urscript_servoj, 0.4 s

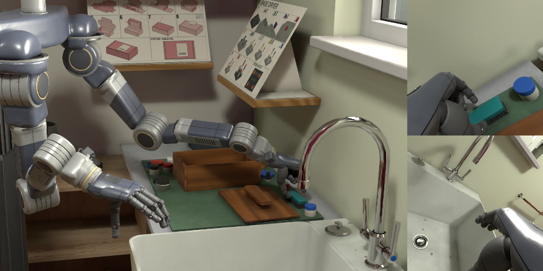R joints -87 12 139 130 36 -83 -47, 384 -328 990, 34 -1 -94, 94 1 34, 96, tips 15 -12 123, 21 106 124, 4 106 125, -13 107 122, -28 104 102. L joints 13 44 -38 53 -16 -56 57, 706 232 887, 22 12 -97, -86 -44 -26, 20, tips 15 -22 124, 15 -72 125, 7 -43 74, -10 -41 66, -21 -39 59. Torso joints 646. Base. Camera 721 -1601 1557, -15 95 -27, 99 16 1
servoj([-1.5228, 0.2039, 2.4185, 2.2671, 0.6287, -1.4494, -0.8161]) # right
rq_move(0) # right
set_thumb([0.015, -0.012, 0.123]) # right
set_index([0.021, 0.106, 0.124]) # right
set_middle([0.004, 0.106, 0.125]) # right
set_ring([-0.013, 0.107, 0.122]) # right
set_little([-0.028, 0.104, 0.102]) # right
servoj([0.2210, 0.7638, -0.6611, 0.9327, -0.2857, -0.9791, 0.9960]) # left
rq_move(201) # left
set_thumb([0.015, -0.022, 0.124]) # left
set_index([0.015, -0.072, 0.125]) # left
set_middle([0.007, -0.043, 0.074]) # left
set_ring([-0.010, -0.041, 0.066]) # left
set_little([-0.021, -0.039, 0.059]) # left
set_torso([0.646])
set_base([0.000, 0.000, 0.0000])

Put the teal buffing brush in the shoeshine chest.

servoj([0.2150, 0.7554, -0.6625, 0.8972, -0.3038, -0.9431, 1.0219]) # left
rq_move(221) # left
set_thumb([0.015, -0.026, 0.124]) # left
set_index([0.015, -0.065, 0.125]) # left
set_ring([-0.010, -0.041, 0.065]) # left
set_little([-0.021, -0.040, 0.059]) # left
set_base([0.000, 0.000, 0.0001])
